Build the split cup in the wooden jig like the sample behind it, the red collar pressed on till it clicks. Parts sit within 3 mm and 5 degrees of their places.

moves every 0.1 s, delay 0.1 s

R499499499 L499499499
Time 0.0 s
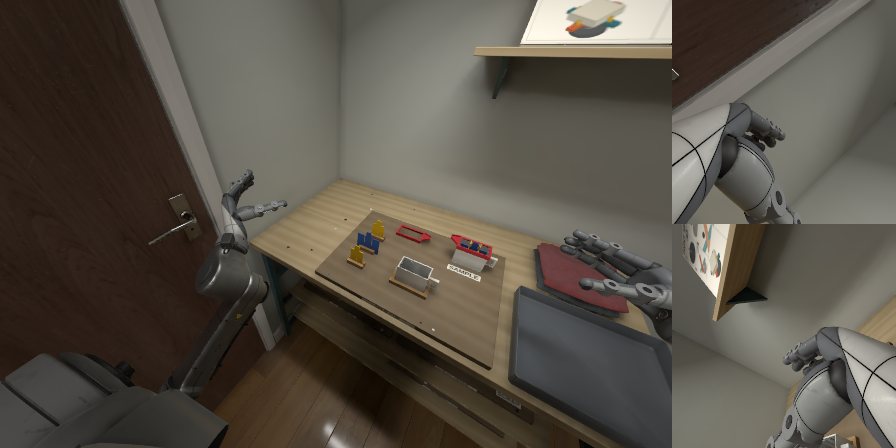C538 R601569314417489554554507584104t509490633i525612635m507613635r489613631e616633204 L454571373562484577578529444104t509510633i525388635m507387635r489387631e410645264

R499496499 L499497499
R499490499e500491501 L499490499e501491501
R500482499e500482501 L500482499e501482500
R499475499e501477501 L500476499e500477502
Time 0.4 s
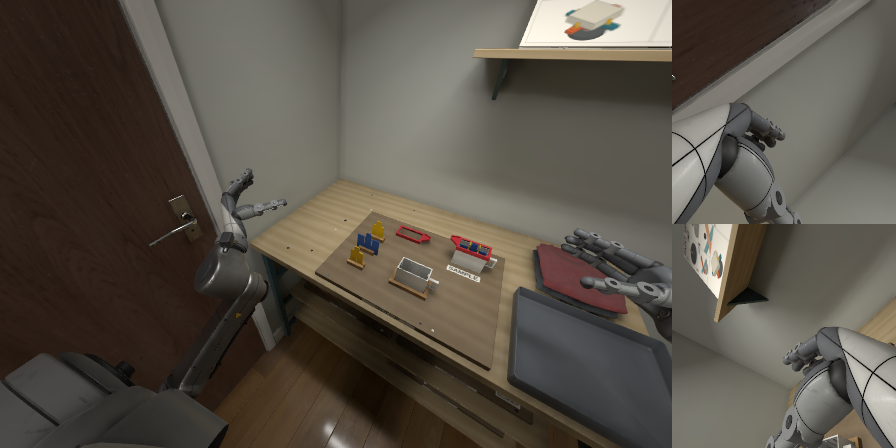C538 R601568314417488554554507584104t509490633i525612635m507613635r489613631e616634204 L453571372562484577578529444104t509510633i525388635m507387635r489387631e410646264

R499473499e504476502 L499473499e498477505
R499474499e503477502 L499475499e499478504
R499478499e500479501 L499479499e500479501
R499483499e497482500 L499483499e503481497
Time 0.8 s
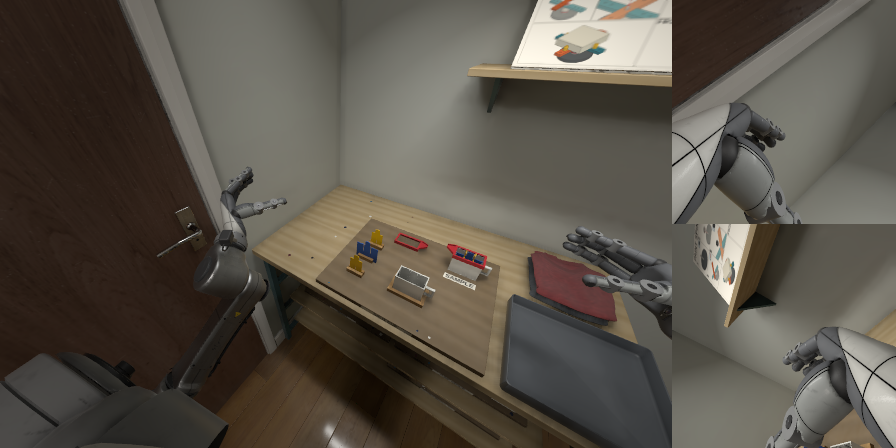C538 R601567314417489554554507584104t509490633i525612635m507613635r489613631e617633204 L453570373562484577578529444104t509510633i525388635m507387635r489387631e409645265

R499490499e494487499 L499489499e505486494
Le504494496
R500499499
hold
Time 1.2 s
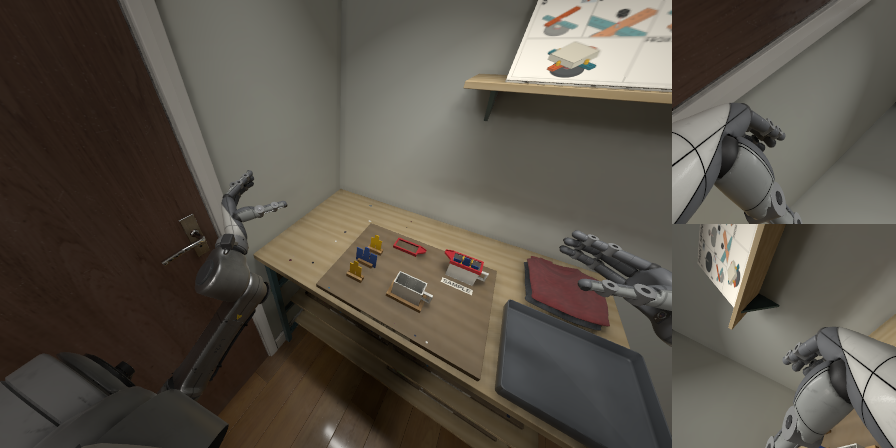C538 R600569314417489554554507584104t509490633i525612635m507613635r489613631e615633204 L453572373561484577578529444104t509510633i525388635m507387635r489387631e411645263

L500498499
hold
B504497500
B515490499
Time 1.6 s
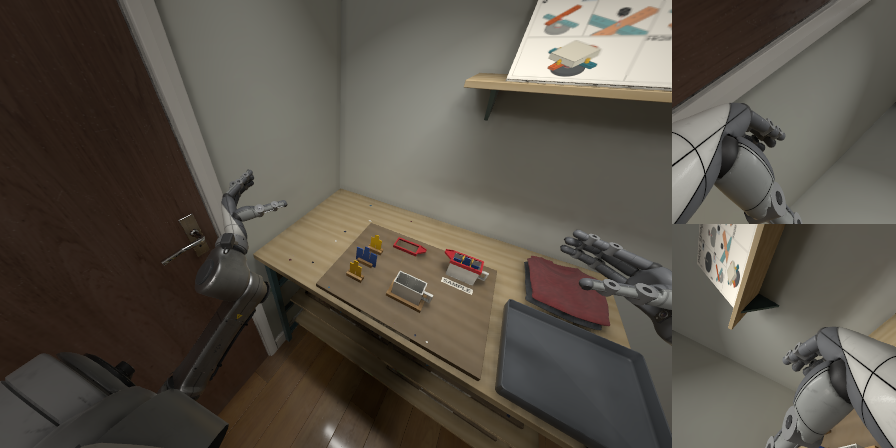C538 R601569314417489554554507584104t509490633i525612635m507613635r489613631e616633204 L454571372562484577578529444104t509510633i525388635m507387635r489387631e411645263

B529482497
B539476496
B542474497
B537476497
